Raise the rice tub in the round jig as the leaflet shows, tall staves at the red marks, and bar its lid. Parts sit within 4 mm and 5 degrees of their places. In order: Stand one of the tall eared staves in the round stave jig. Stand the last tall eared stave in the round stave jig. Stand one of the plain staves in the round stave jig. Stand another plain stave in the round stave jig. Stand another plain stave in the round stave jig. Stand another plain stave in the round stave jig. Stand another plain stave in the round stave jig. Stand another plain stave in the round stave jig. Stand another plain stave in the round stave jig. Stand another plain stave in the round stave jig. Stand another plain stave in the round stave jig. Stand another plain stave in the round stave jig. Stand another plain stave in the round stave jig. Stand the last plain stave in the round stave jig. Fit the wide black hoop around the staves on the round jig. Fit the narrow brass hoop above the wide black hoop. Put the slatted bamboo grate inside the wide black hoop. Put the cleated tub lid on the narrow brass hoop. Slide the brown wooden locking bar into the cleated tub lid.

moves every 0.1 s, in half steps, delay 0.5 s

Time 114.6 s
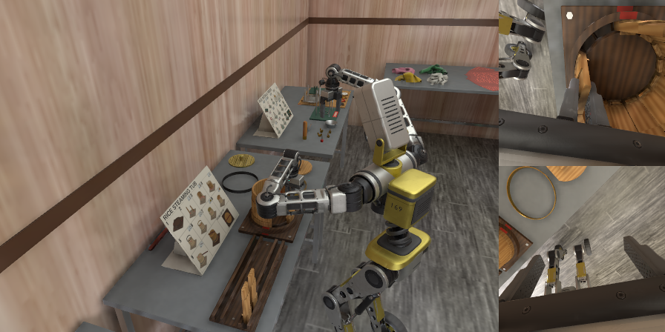C529 R595679698500600500577500564110e654646662 L535740600499600499416500555010e507699536

hold
L500484500
L500456500
L500438500
Re500502500 L497440497e499460502
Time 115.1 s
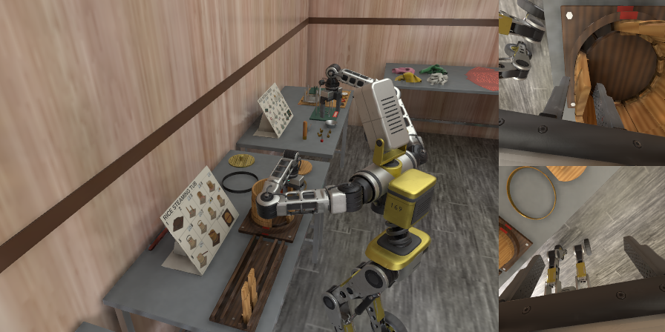C529 R595679698500600500577500564110e654646662 L535741600499600499416500555034e507699536

L486458481500498500500e500464477
L472480454500496500500e503480445
L461494426500496500500
L452500401500494500500
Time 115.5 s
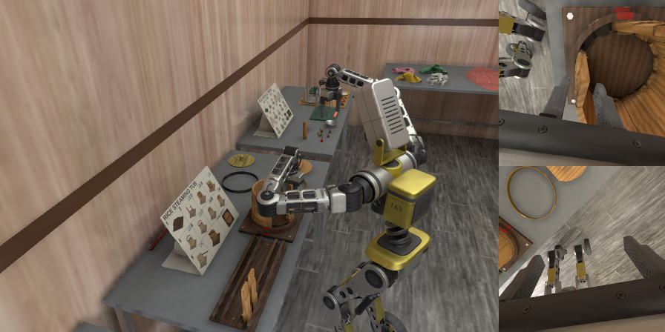C529 R595679698500600500577500564110e654646662 L535733600499600499416500555034e507696537

L448500388500494500500
L447500384498494499500
L447500386498494499500
L447502386500492500500
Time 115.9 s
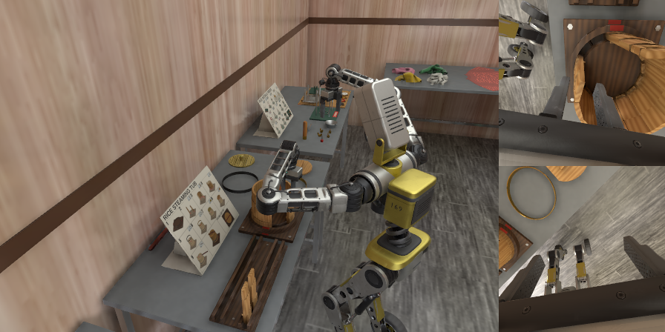C529 R595679698500600500577500564110e654647662 L529727591499600500415500553034e508692526

L447500384500492500500
L447500384498494501500
L449500385498494501500
L451502383498492501500
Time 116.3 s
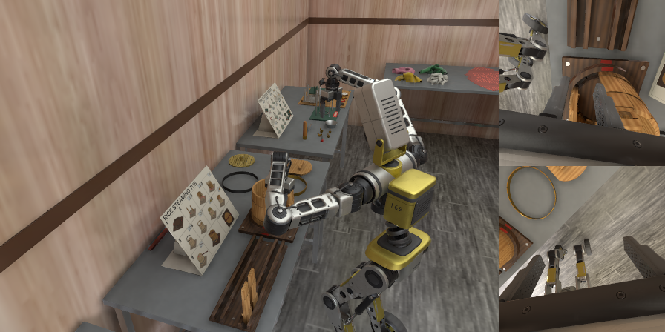C529 R595679698500600500577500564110e654647662 L518727567500600500413500549034e517692498

L452502382500492500500e575484448
L456502381500494500500e571478457
L462502380498494501500e566470467
L466504379498494501500e559470475
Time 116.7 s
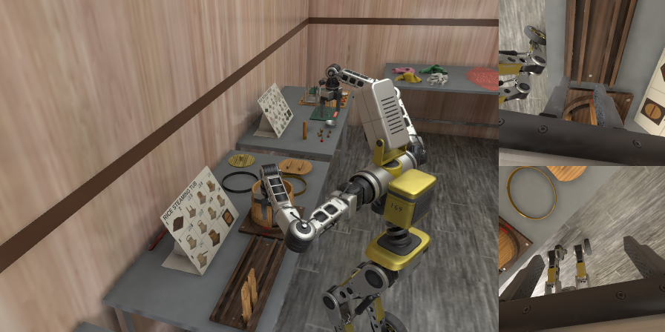C529 R595679698500600500577500564110e654647662 L507727542500600500410500544034e533691478

L468504380500494500500e547480483
L469504382500494500500e537496485
L473504397498494501500
L481504424498496501500
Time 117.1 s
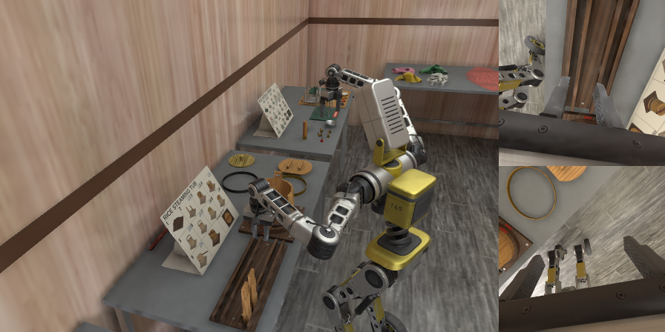C529 R595679698500600500577500564110e654646662 L497728517500600500408500539034e549687469

L490502455
L495500483
hold
hold
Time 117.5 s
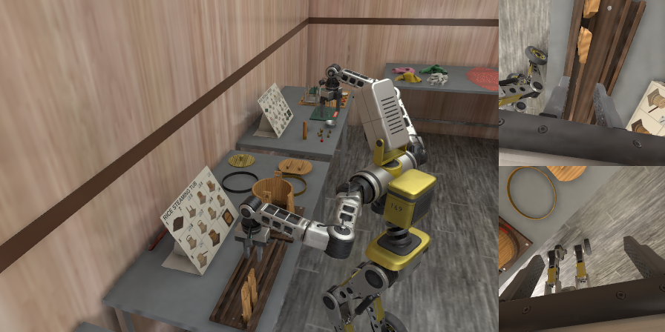C529 R595678697500600500577500564110e654646662 L491729492500600500406500535034e557684466

hold
L500524500501498502500
L500548500
L500556500
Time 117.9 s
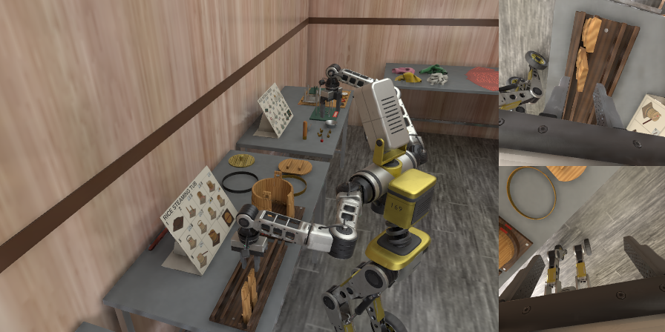C529 R595679698500600500577500564110e654646662 L489729486500600500406500535034e557684466

L500550500
L500532500e501514498
L500516500500500500466e500508500
Le502504499
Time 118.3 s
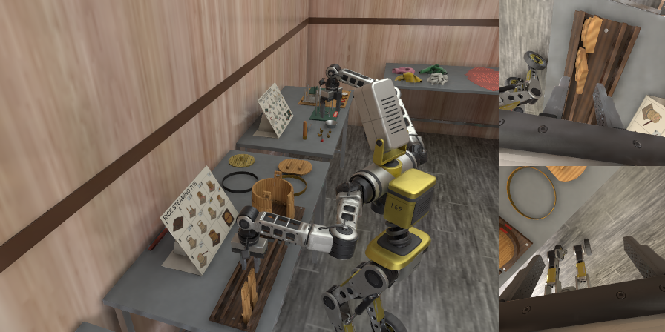C529 R595679698500600500577500564110e654646662 L489734486499600500406500534034e558685465

hold
hold
hold
hold
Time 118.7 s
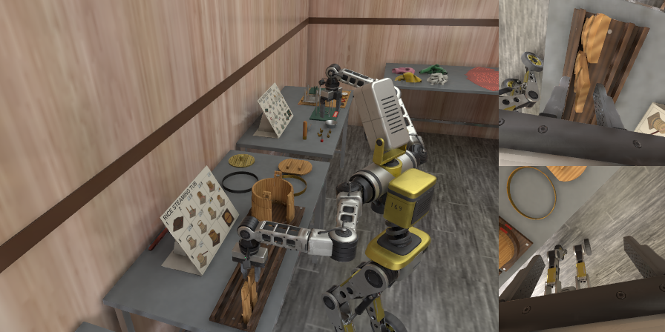C529 R595679698500600500577500563110e654646662 L489741486499600500406499534014e558686465

L500494500
L500464500
L502436506
L509442526500504500500
L517466551500508500500
